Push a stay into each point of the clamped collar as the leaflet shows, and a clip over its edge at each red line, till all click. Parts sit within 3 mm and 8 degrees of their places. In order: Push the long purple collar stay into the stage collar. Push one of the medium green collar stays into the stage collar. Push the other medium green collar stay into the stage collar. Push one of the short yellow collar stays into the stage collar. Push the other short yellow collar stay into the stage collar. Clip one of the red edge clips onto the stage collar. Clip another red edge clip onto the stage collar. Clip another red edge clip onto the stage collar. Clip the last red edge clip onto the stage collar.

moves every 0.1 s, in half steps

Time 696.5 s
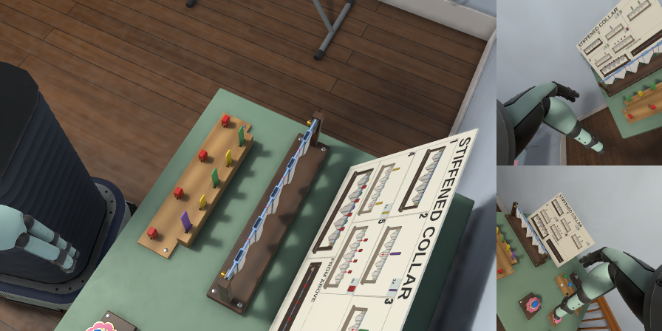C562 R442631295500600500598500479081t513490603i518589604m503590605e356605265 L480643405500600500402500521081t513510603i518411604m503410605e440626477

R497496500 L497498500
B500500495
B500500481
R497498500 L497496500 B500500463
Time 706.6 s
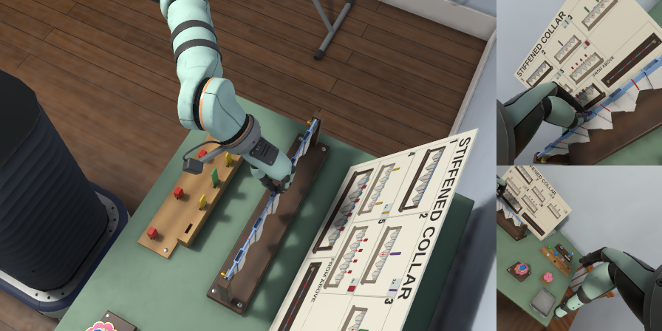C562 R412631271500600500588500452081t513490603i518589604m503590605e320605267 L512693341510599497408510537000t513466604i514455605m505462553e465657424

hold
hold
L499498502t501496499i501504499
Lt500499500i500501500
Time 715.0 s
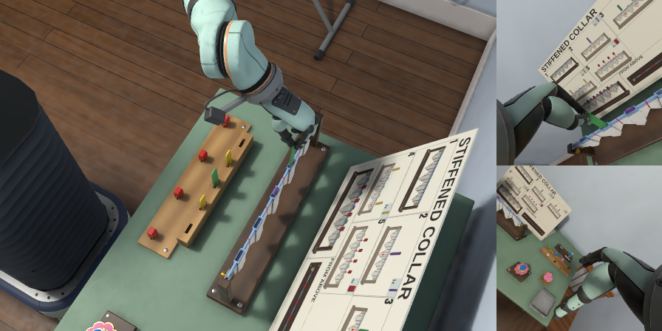C562 R412631271500600500588500452081t513490603i518589604m503590605e320605267 L520680354509599495406510533000t513468604i514457605m505462553e465650433

L498546503
L498558503
L498548503
L498532503
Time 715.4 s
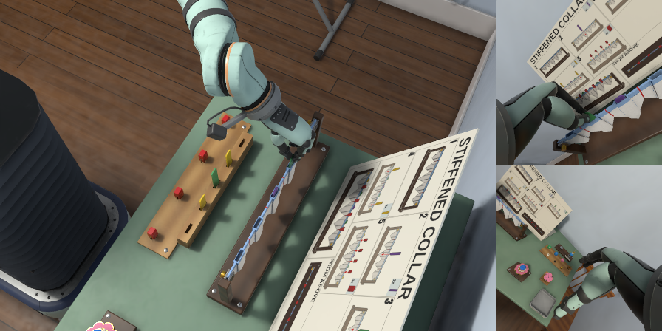C562 R412631271500600500588500452081t513490603i518589604m503590605e320605267 L520691354509599495406510533000t513468604i514457605m505462553e465655434

L496514502
hold
L499496502
hold
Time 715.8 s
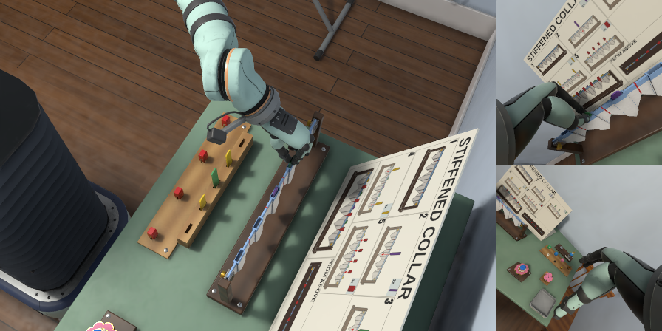C562 R412631271500600500588500452081t513490603i518589604m503590605e320605267 L520694354509599495406510533000t513468604i514457605m505462553e465657434

Lt502494498i501506498
L499498502t500498499i500502499
Lt500501500i500499500
Lt500501500
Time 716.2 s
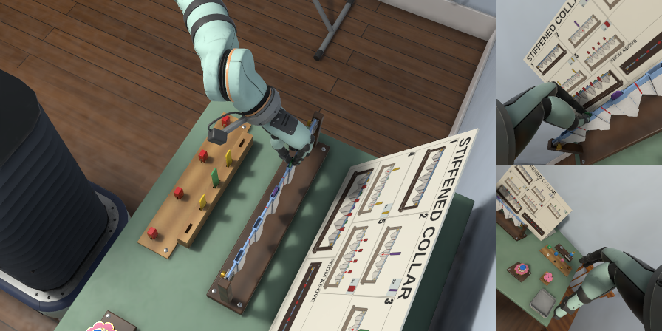C562 R412631271500600500588500452081t513490603i518589604m503590605e320605267 L520694354509599495406510533000t512469604i514456605m505462553e465657434

L496496502t500502500i500498500
L494490501498500499500t500502500i500498500
L493484500498500496500t500506500i499493500m500500501
L487480505496500495500t500507500i499491500m500501504e500490510
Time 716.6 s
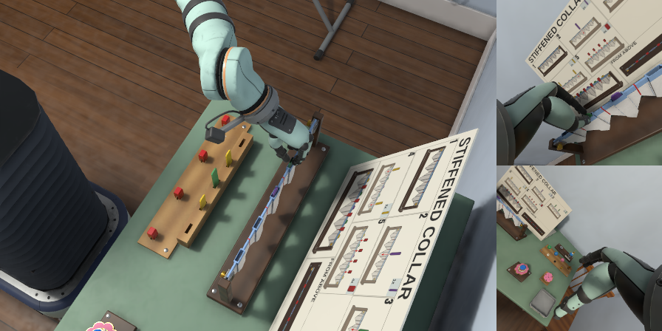C562 R412631271500600500588500452081t513490603i518589604m503590605e320605267 L519692354510599494406512533001t512471604i514454605m505462553e465656434

L481480509496500495500t500504500
L480488511498500496500m500502504
L484500509500500497500m500502504
L492506504m500501503
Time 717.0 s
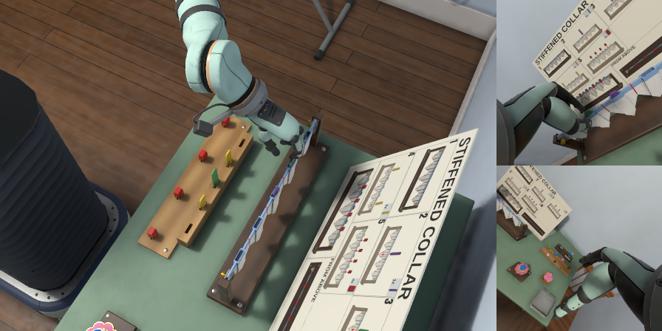C562 R412631271500600500588500452081t513490603i518589604m503590605e320605267 L516690356514599493407515533007t512475604i513446605m505465559e465655438

L498512503
L499516502m500499501
L496516502m500499501
L498520503500500500500m500499501
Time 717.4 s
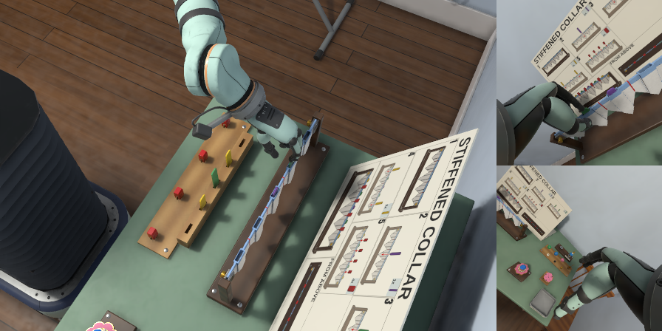C562 R411630271500600500588500452081t513490603i518589604m503590605e320605267 L516692356514599492407516533008t512475604i513445605m505464561e465656438

L500524503m500499502
L502524501i500502500
Li500503500
hold
hold
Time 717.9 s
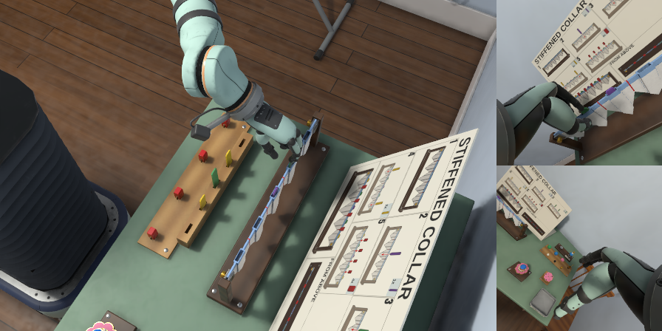C562 R411631271500600500588500452081t513490603i518589604m503590605e321604267 L516693356516598492407518533009t512475604i512445605m505463562e464657438

L500504503i500503500
L498488503
L481480503i500504500
L458478505502502504500
